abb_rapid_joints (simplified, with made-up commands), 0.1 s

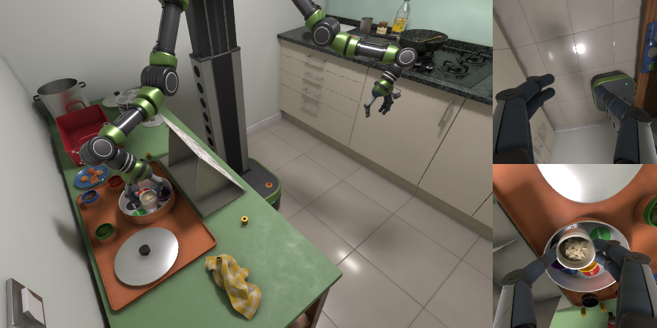R joints 57 34 54 32 -112 56, 423 -639 963, 0 0 -100, -30 -95 0, 50, tips 0 -33 145, 12 34 147, -12 33 147. L joints 20 39 46 33 -109 56, 630 358 976, 0 0 -100, -31 -95 0, 60, tips 0 39 145, 12 -38 147, -12 -38 147. Torso joints 790. Base. Camera 1124 -684 1627, -62 41 -67, 60 80 -6
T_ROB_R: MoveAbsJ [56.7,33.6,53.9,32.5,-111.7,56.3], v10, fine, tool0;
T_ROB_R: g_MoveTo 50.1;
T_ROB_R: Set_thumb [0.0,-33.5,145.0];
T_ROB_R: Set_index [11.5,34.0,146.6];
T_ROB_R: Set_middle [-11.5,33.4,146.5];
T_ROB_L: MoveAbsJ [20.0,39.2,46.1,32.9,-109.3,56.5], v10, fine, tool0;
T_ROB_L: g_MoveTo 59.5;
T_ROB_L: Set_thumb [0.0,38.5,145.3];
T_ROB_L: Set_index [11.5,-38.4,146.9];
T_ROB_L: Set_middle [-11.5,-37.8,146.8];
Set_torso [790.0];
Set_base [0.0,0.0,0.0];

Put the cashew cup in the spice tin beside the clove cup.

T_ROB_R: MoveAbsJ [56.5,35.1,49.6,30.4,-111.3,51.6], v200, fine, tool0;
T_ROB_R: g_MoveTo 35.1;
T_ROB_R: Set_thumb [0.0,-18.1,141.5];
T_ROB_R: Set_index [11.5,20.6,143.7];
T_ROB_R: Set_middle [-11.5,20.5,143.7];
T_ROB_L: g_MoveTo 60.1;
T_ROB_L: Set_thumb [0.0,38.6,145.3];
T_ROB_L: Set_middle [-11.5,-38.2,146.8];
Set_base [0.0,0.1,0.0];
